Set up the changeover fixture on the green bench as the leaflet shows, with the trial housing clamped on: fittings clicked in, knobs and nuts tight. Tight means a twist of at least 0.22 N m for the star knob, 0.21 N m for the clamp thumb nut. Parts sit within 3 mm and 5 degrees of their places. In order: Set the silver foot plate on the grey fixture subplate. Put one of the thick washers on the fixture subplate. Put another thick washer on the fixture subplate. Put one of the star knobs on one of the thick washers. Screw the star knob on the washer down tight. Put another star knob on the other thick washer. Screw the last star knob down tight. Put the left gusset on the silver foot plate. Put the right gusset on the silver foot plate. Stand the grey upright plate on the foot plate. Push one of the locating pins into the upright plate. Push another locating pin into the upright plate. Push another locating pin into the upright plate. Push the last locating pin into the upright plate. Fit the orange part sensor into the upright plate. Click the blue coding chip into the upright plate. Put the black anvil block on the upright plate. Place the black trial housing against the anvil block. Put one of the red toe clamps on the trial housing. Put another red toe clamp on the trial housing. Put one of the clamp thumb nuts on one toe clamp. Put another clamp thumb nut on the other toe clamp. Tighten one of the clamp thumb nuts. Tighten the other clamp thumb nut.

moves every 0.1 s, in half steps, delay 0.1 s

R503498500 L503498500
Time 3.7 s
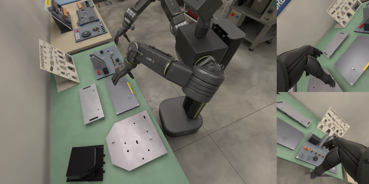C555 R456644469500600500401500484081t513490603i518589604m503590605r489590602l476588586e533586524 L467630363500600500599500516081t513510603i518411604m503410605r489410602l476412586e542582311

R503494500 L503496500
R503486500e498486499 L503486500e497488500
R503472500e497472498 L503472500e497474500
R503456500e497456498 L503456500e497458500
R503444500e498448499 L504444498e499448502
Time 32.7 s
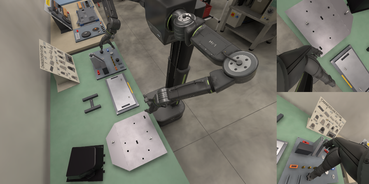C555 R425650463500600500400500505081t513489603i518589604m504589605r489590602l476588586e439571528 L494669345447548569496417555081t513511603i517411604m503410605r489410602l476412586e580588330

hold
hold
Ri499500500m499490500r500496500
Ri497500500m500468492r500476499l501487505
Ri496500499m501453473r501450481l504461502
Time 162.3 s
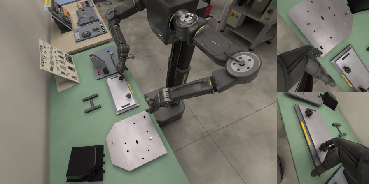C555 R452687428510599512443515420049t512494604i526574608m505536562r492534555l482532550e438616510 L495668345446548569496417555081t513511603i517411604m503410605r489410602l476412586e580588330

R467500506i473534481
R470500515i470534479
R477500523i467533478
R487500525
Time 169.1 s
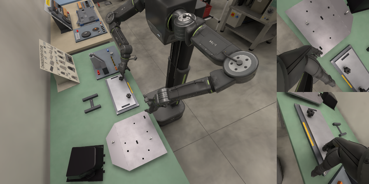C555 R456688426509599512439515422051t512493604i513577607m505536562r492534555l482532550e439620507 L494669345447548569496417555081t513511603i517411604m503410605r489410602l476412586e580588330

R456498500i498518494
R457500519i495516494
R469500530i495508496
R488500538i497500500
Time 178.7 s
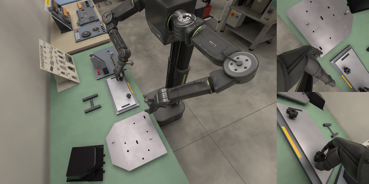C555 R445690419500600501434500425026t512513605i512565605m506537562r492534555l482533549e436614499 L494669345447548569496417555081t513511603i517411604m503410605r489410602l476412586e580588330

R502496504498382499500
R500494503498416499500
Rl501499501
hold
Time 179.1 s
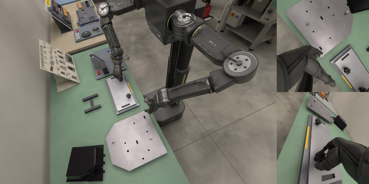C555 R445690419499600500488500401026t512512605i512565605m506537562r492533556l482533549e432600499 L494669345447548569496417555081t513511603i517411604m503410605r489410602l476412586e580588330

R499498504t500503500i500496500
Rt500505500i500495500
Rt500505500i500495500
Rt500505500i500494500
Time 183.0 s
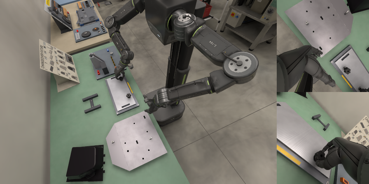C555 R445690419500600500408500461017t513519604i513561605m506538553r491537547l482535543e439621495 L494669345447548569496417555081t513511603i517411604m503410605r489410602l476412586e580588330

Rt499491500i500505500m500499506r500498506
Rt500496501i500501501m499499506r500499503l501499504
R502498501500490500500t500500501i500498501m499500504r500500502l500500503
R502500501500456500500m500500503r500500502
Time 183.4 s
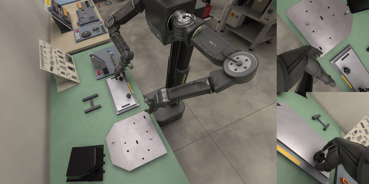C555 R445690419500600500408500461028t512511604i513567605m506536559r492535552l482533546e439621495 L493669345447548569496417555081t513511603i517411604m503410605r489410602l476412586e580588330

R502500501500420500500t500502500i500499500e479452539
R500500503500394500500t500501500m500500501l500500501
R501498506498382499500r500500502e471418534
R501498506498378499500
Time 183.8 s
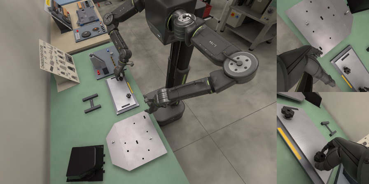C555 R445690419499600501428500431026t513513605i513566606m505536562r492535554l481534548e436615499 L494669345447548569496417555081t513511603i517411604m503410605r489410602l476412586e580588330

R499496504498386499500l501500501
R499494504498420499500r500499501
R498494503498456499500
Rl500499501
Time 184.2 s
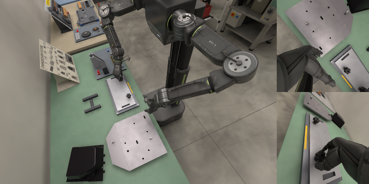C555 R445690419499600500482500402026t513513605i513566606m505536562r492534555l482533549e432602500 L493669345447548569496417555081t513511603i517411604m503410605r489410602l476412586e580588330

Rt500503500i500496500
Rt500505500i500495500
Rt500505500i500494500
Rt500505500i500494500
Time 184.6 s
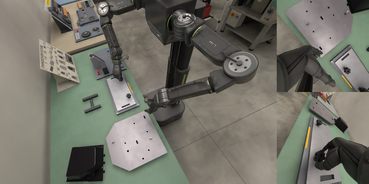C555 R445690419500600500490500401022t513515605i513563606m505536562r492534556l482533550e432599499 L494669345447548569496417555081t513511603i517411604m503410605r489410602l476412586e580588330

Rt500504500i500494500
Rt500504500i500499500
Rt500502500
R502500504t501520494i503478493m500500499r500500498l500500499
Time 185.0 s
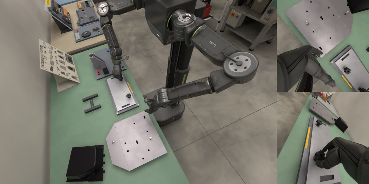C555 R445690419500600500490500401016t513519605i513560606m505536562r492534556l482533550e432599499 L494669345447548569496417555081t513511603i517411604m503410605r489410602l476412586e580588330

Rt504536483i507461480m500500497l501500498
Rt507545472i510454468r500500497
R500498503500508500500t506543473m500500497l501500498
R502498501500534500500t504537480i507461477m500500497r500500498l501500498e507530515
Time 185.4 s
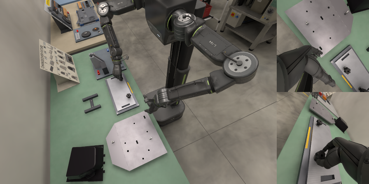C555 R445690419500600500490500401010t513524604i513557605m505536560r492534553l483533549e432599499 L494669345447548569496417555081t513511603i517411604m503410605r489410602l476412586e580588330

R500498500500564500500t504534483i508461479r500500498
R500498500500586500500t505537479i508457475m500500497r500500498l500500498
R499498502499588502500t507541474i509455470r500500498l500500498e521572508
R499498502499564502500m500500498r500500498
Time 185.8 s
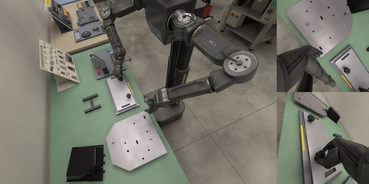C555 R446690419501600501457501410010t512524604i513558605m505536556r492533551l483533546e434607502 L494669345447548569496417555081t513511603i517411604m503410605r489410602l476412586e580588330

Rm500500498r500500498l500500498
Rr500501498l500501498
hold
Rm500501499
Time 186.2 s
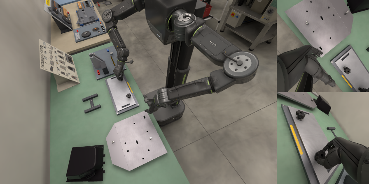C555 R446690419500600500439500421010t512525604i513558605m505537554r492534549l482533544e436613502 L494669345447548569496417555081t513511603i517411604m503410605r489410602l476412586e580588330

hold
R497498500500520500500r500501499l500501499
R497498500500548500500
R497498500499572502500e516544470
R497498500499584502500
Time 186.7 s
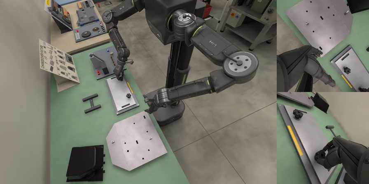C555 R446690419501600500431501427010t513525604i513558605m505537553r492535548l482534543e436615501 L494669345447548569496417555081t513511603i517411604m503410605r489410602l476412586e580588330

R497498500499572502500r499501499l500501500e516534457
R497496500499546502500
hold
hold
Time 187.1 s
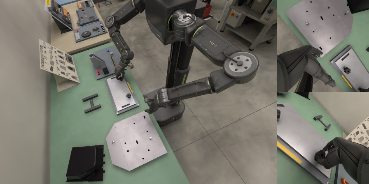C555 R446690419500600500408500460010t513525604i513558604m505537553r491536547l482535543e439621495 L494669345447548569496417555081t513511603i517411604m503410605r489410602l476412586e580588330

hold
hold
Rt505531485i506465483
Rt501510497i501489497
Rt500499500i500501500
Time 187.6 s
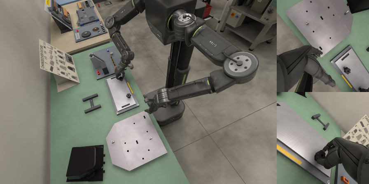C555 R446690419500600500407500462011t513525604i513558605m505537553r491536547l482535543e439621495 L494669345447548569496417555081t513511603i517411604m503410605r489410602l476412586e580588330

R498498503i500502500
Rt500500499i500503500
Rt500500499i500503500
Rt500495499i500507500m500500502r500500501l500500501
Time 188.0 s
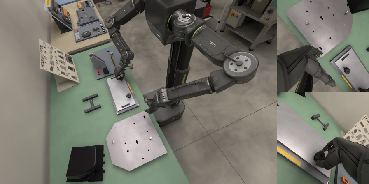C555 R445690419500600500407500463016t513520604i513560605m505537553r491536547l482535543e439621495 L494669345447548569496417555081t513511603i517411604m503410605r489410602l476412586e580588330

Rt500491500i500508500m500500505r500499503l500499503
Rt500491501i500505501l501498504
Rt500496501i500501501m500500505r500499505l501497504
R503498502500490500500t500500501i500498500m500499504l501499504
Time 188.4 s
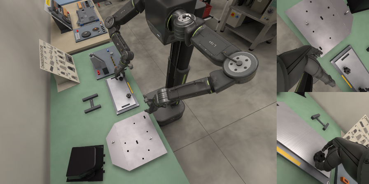C555 R445690419500600500407500463028t513512604i513567605m505537557r491535549l482534545e439621495 L493669345447548569496417555081t513511603i517411604m503410605r489410602l476412586e580588330

R503498502500456500500t500502500m500499504r500500503
R500498503500420500500l500500501e479452537
R499498504500394500500r500500502l500500501
R499498504500382500500e471420534
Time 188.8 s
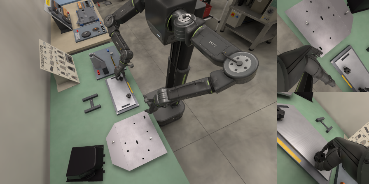C555 R445690419500600500416500445026t513512604i513565605m505536562r491535553l482533549e438618498 L494669345447548569496416555081t513511603i517411604m503410605r489410602l476412586e580588330

R502498504500378500500l500500501
R500496503498386499500
R498496503498420499500r500499501
R498494503
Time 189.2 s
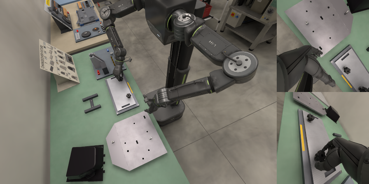C555 R446690419499600501469501405026t513513604i513565605m505536562r491534555l482533550e433605501 L493669345447548569496417555081t513511603i517411604m503410605r489410602l476412586e580588330

R499496504498484499500
Rt500503500i500497500
R500498503t500505500i500495500
hold
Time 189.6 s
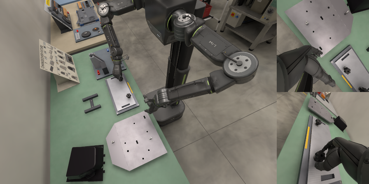C555 R445690419500600500487500401025t513513604i513565605m505536562r491533556l482533550e432600500 L494669345447548569496417555081t513511603i517411604m503410605r489410602l476412586e581588330

Rt500504500i500496500
Rt500504500i500496500
hold
Rt500504500i500501500
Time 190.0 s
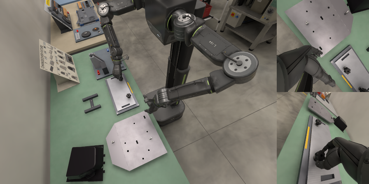C555 R445690419500600500487500401017t513519604i513560605m505536562r491533556l482533550e432600500 L494669345447548569496417555081t513511603i517411604m503410605r489410602l476412586e580588330

Rt500499500i499500500
Rt501515496i502484496m500500499r500500498l501500499
Rt502523492i503475492m500500497l501500498
R500500503500506500500r500500497
R502500501500534500500t502522493i503477492m500500497l501500498e506528512
R500500503500564500500m500500497r500500498l501500498
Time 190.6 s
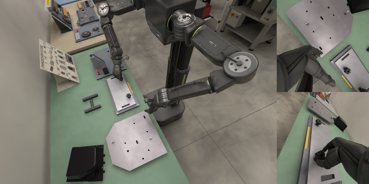C555 R445690419500600500486500401012t513522604i513558605m505536560r491533554l482533548e432600500 L494669345447548569496417555081t513511603i517411604m503410605r489410602l476412586e580588330

R500500503500586500500r500500498
R502500504500586500500t502525491i503476491m500500497r500500498l500500498
R499500504499562502500t504530487i504472487r500500498l500500498e515548496
R499500504499534502500t504534484i506468484m500500498r500500498
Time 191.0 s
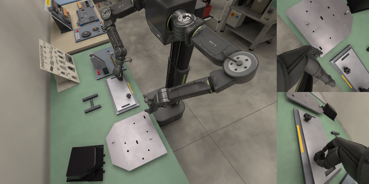C555 R445690419500600500449500414012t513522604i512557605m505536556r492533551l483533546e435610502 L494669345447548569496417555081t513511603i517411604m503410605r489410602l476412586e580588330

Rt505538480i508464480m500500498r500500498l500501498
Rt503534484i505468484r500501498
Rt504537480i506464480m500501498
Rt506542475i508460475l500501499
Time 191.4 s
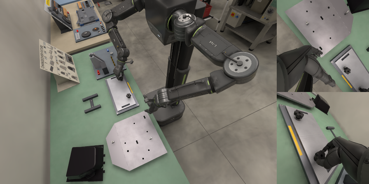C555 R445690419500600500437500423011t513523604i513557605m505536554r492533549l482534544e436613502 L494669345447548569496417555081t513511603i517411604m503410605r489410602l476412586e580588330

Rt506544472i508458472m500501499r500501499
hold
R499498502t506542473r500501499
Ri509457471r500501499
R497498500500502500500
R497498500500524500500
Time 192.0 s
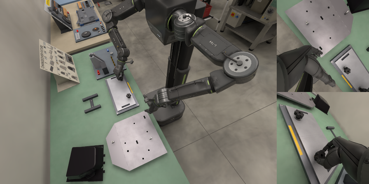C555 R446690419500600500437500423011t514525603i513558604m505538552r492535547l482535543e436613502 L494669345447548569496417555081t513511603i517411604m503410605r489410602l476412586e580588330

R497498500500552500500
R497498500500574500500e518544464
R499498502500584500500e513528443
R499498502499568502500e503506443
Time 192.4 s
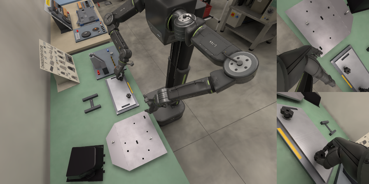C555 R446690419501600500417501444011t514525603i513558604m505538552r492535547l482535543e437618500 L494669345447548569496417555081t513511603i517411604m503410605r489410602l476412586e580588330

hold
hold
R496498502
hold
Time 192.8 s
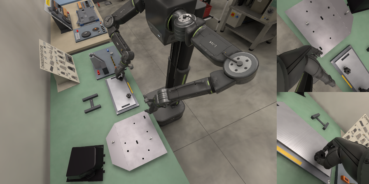C555 R446690419500600499407500464010t513525603i513558604m505538552r492535547l482535543e438619493 L494669345447548569496417555081t513511603i517411604m503410605r489410602l476412586e580588330

hold
Rt503528488i505470488
Rt501505499i501494499
Rt500499500i500501500
Ri500502500
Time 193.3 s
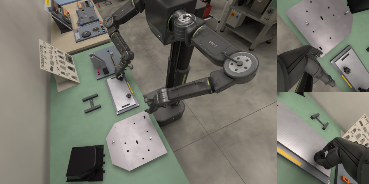C555 R445690419500600500406500465013t513522604i513558605m505538552r492535547l482535543e438619492 L494669345447548569496417555081t513511603i517411604m503410605r489410602l476412586e580588330

Rt500501499i500503500
Rt500500499i500503500
Rt499493499i499508500m500499503r500500501l500500501
Rt499491500i500507500m500500505r500499503l500499503
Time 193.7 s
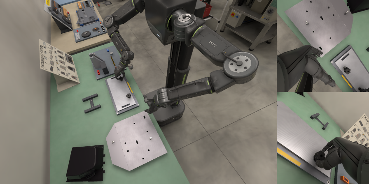C555 R445690419500600500406500465018t514519604i513561605m505538553r492535547l482535543e438618492 L494669345447548569496417555081t513511603i517411604m503410605r489410602l476412586e580588330

Rt499491501i500504501m500500506r500498506l501498504
Rt499497501i500500501m500500505r500499505l500499504
R503498502500486500500t500501501m500500504
R502498501500450500500m500499503r500500502l500500502
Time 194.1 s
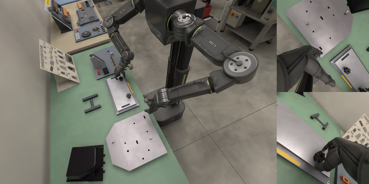C555 R445690419500600500407500464028t513511604i513567606m505537559r492534552l482533547e438618492 L493669345447548569496417555081t513511603i517411604m503410605r489410602l476412586e580588330

R500498503500414500500m500500502e478448541
R499498504500390500500r500500502l500500501
R501498506500380500500m500500501l500500501e474418533
R502498504500376500500
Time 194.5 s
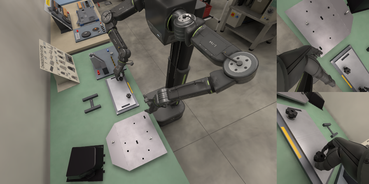C555 R445690419500600500433500426026t513513605i512566606m505537562r492534554l482533549e435612497 L494669345447548569496417555081t513511603i517411604m503410605r489410602l476412586e580588330

R500496503498390499500
R499496504498428499500
R498496503498464499500
hold
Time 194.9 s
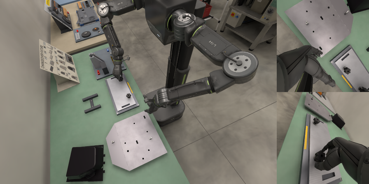C555 R445690419499600500482500402026t513513605i512566606m505536562r492534555l482533549e432600498 L494669345447548569496416555081t513511603i517411604m503410605r489410602l476412586e580588330

Rt500504500i500495500
Rt500505500i500494500
Rt500505500i500494500
Rt500505500i500494500
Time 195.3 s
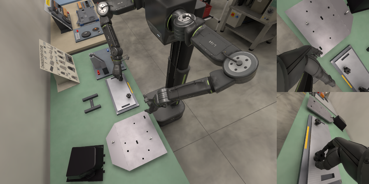C555 R445690419500600500485500401020t513516605i513561606m505536562r492534555l482533549e432598498 L494669345447548569496417555081t513511603i517411604m503410605r489410602l476412586e580588330

Rt500505500i500498500
Rt500505500
Rt500505499i501492499
Rt501519494i503477493m500500498r500500499l501500499
Rt503532486i506465484m500500497r500500497l501500498
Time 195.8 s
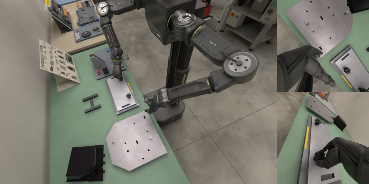C555 R445690419500600500485500401015t513520605i513559606m505536562r492534555l482533549e432598498 L494669345447548569496417555081t513511603i517411604m503410605r489410602l476412586e580588330

Rt504538480i507460477
R500498503500512500500t505541477i509459474m500500497l500500498
R500498503500540500500t504537481i507462478r500500498l500500498e506532512
R500498503500568500500m500500497r500500498
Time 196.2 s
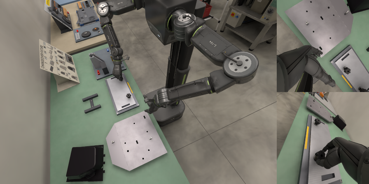C555 R445690419500600500482500402011t513523604i513557605m505537559r492534552l482533547e432599498 L494669345447548569496417555081t513511603i517411604m503410605r489410602l476412586e580588330

R500498503500588500500t504532485i506465482r500500498l500500498e516566509
R499498504500584500500t504525490i504472488m500500497r500500498
R499498504499558502500t505521493i503476491r500500498l500501498
Rt506523491i503475490m500500498r500500498
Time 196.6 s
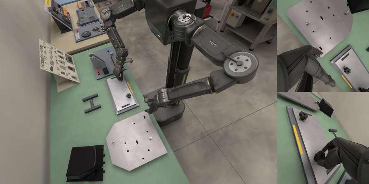C555 R446690419500600500441501419012t510522604i514556605m505537555r492534550l482533545e434608500 L494669345447548569496416555081t513511603i517411604m503410605r489410602l476412586e580588330

Rt507526490i501474488m500501498r499501498
Rt506527489i498473487l500501499
Rt508531486i503468484
R499498504500502500500t509537481i506464479r500501499
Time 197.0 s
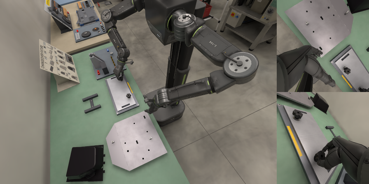C555 R446690419500600500435500424012t510522604i514556605m505537553r491535548l482535543e435611499 L494669345447548569496416555081t513511603i517411604m503410605r489410602l476412586e581588330

R499498504500520500500t511542476i508460474
R499498504500546500500t511545472i509458470r500501499e508524481
R499498504500568500500t511544472
R499498504500576500500r500501500e514534456
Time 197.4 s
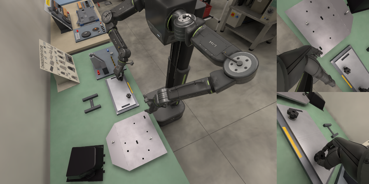C555 R446690419500600500424500434011t510523604i514556605m505538553r492535547l482535543e435613499 L494669345447548569496417555081t513511603i517411604m503410605r489410602l476412586e580588330

R499498504500562500500
Rt514544472i509455470
hold
hold
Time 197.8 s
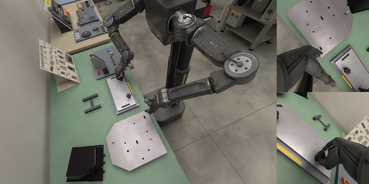C555 R446690418500600499408500461010t507524603i515557605m505538553r492536547l482535543e438618493 L494669345447548569496416555081t513511603i517411604m503410605r489410602l476412586e580588330

Rt517544471
hold
R497498505502508501500e496488485
R498498503501524498500e488456447
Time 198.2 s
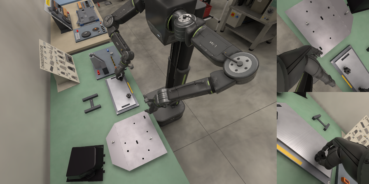C555 R446690419500600499408500461010t507525603i515557605m505538553r492536547l482535543e438618493 L494669345447548569496416555081t513511603i517411604m503410605r489410602l476412586e580588330

R498498503501540498500t518544471i510455470e484422408
R497498505501550498500e489406387
R495496507502548501500e500418397
R495496507503534502500e504448432
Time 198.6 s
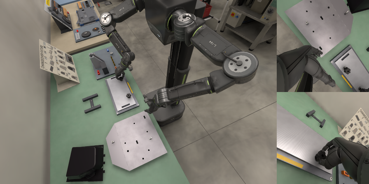C555 R446690418501600499402501480009t507526603i515558605m505538553r492536547l482535543e436609482 L494669345447548569496417555081t513511603i517411604m503410605r489410602l476412586e580588330

Re504476466
hold
hold
hold
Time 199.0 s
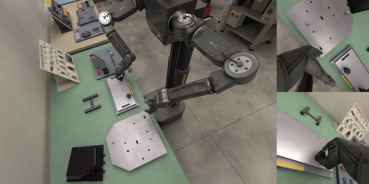C555 R446690418500600499401500490009t505526603i515557605m505538553r492536547l482535543e436603474 L494669345447548569496416555081t513511603i517411604m503410605r489410602l476412586e580588330

Rt519540476i507456472
Rt509518494i501479493
Rt500499500i500501500
hold
Rt500500499i499503500
